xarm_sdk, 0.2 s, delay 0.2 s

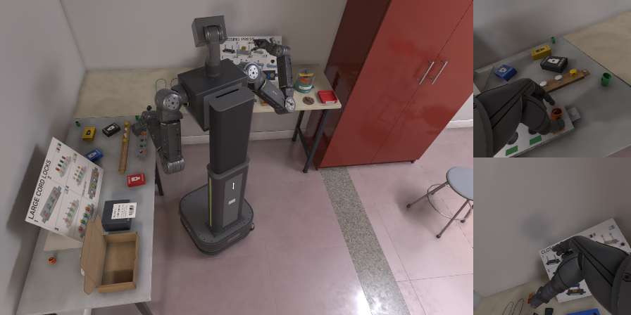R 346 -459 367, 66 67 -32, 71 -70 1, 81, tips 13 -10 103, 18 89 104, 3 90 105, -11 90 102, -24 88 86. L 357 288 40, 30 -25 -92, -38 -92 13, 19, tips 13 -17 104, 13 -61 106, 6 -36 62, -9 -34 55, -18 -33 50. Base. Camera -923 597 1309, 50 -40 -77, -56 -82 6
right.set_servo_cartesian([346.2, -459.0, 366.7, 178.6, -71.2, 47.0])
right.set_gripper_position(850)
right.move_thumb(12.5, -10.4, 103.3)
right.move_index(17.8, 89.0, 104.3)
right.move_middle(3.3, 89.6, 105.3)
right.move_ring(-10.6, 89.9, 102.2)
right.move_little(-23.6, 87.8, 85.8)
left.set_servo_cartesian([357.0, 287.7, 40.4, 172.1, -22.1, -19.7])
left.set_gripper_position(197)
left.move_thumb(12.8, -17.4, 104.4)
left.move_index(12.6, -61.2, 105.6)
left.move_middle(5.5, -36.2, 62.2)
left.move_ring(-8.7, -33.8, 55.0)
left.move_little(-18.2, -32.9, 49.9)
base.move(0.0, 0.0, 0.0)

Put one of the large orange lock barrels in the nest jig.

right.set_servo_cartesian([346.5, -461.4, 365.5, 178.6, -71.2, 47.0])
left.set_servo_cartesian([354.3, 284.7, 36.2, 171.2, -17.4, -19.8])
left.set_gripper_position(201)
left.move_thumb(12.7, -17.5, 104.4)
left.move_index(12.4, -61.2, 105.6)
left.move_middle(5.5, -36.6, 61.9)
left.move_ring(-8.8, -33.9, 54.3)
left.move_little(-18.0, -32.9, 50.0)
